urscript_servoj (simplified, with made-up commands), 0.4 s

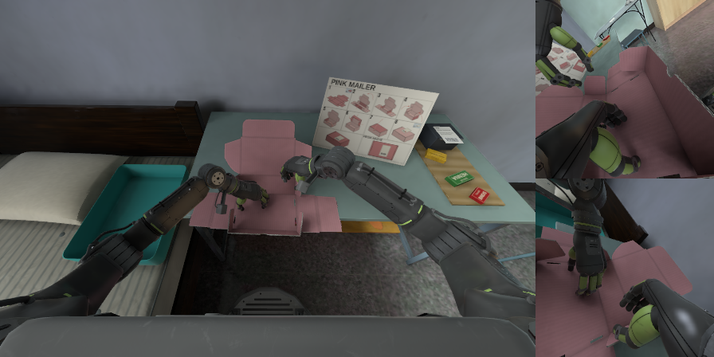R joints 40 35 -52 106 45 -63 11, 486 -83 895, 5 4 -100, 73 68 6, 32, tips 15 24 124, 21 70 126, 4 70 125, -12 70 122, -28 72 109. L joints 32 25 -47 87 65 -65 -45, 447 57 797, 1 0 -100, -18 98 -1, 65, tips 16 -8 124, 21 -87 125, 4 -88 125, -13 -90 122, -27 -89 109. Torso joints 471. Base. Head 0 53. Camera 95 -1 1432, 61 0 -79, 0 -100 0
right: servoj([0.6950, 0.6161, -0.9013, 1.8512, 0.7879, -1.0991, 0.1894])
right: rq_move(171)
right: set_thumb([0.015, 0.024, 0.124])
right: set_index([0.021, 0.070, 0.126])
right: set_middle([0.004, 0.070, 0.125])
right: set_ring([-0.012, 0.070, 0.122])
right: set_little([-0.028, 0.072, 0.109])
left: servoj([0.5646, 0.4437, -0.8228, 1.5225, 1.1313, -1.1372, -0.7850])
left: rq_move(83)
left: set_thumb([0.016, -0.008, 0.124])
left: set_index([0.021, -0.087, 0.125])
left: set_middle([0.004, -0.088, 0.125])
left: set_ring([-0.013, -0.090, 0.122])
left: set_little([-0.027, -0.089, 0.109])
set_torso([0.471])
set_base([0.000, 0.000, 0.0000])
set_head([0.0012, 0.9183])

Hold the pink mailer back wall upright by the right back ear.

right: servoj([0.7936, 0.6295, -0.9265, 1.7011, 1.1415, -1.0825, -0.2360])
right: rq_move(166)
right: set_thumb([0.015, 0.023, 0.124])
right: set_index([0.021, 0.071, 0.126])
right: set_middle([0.004, 0.071, 0.125])
right: set_little([-0.028, 0.073, 0.109])
left: servoj([0.5533, 0.4412, -0.8274, 1.4985, 1.1312, -1.1250, -0.8058])
left: rq_move(74)
left: set_thumb([0.015, -0.006, 0.124])
left: set_index([0.021, -0.088, 0.125])
left: set_middle([0.004, -0.089, 0.125])
left: set_little([-0.028, -0.091, 0.108])
set_base([0.000, 0.000, 0.0001])
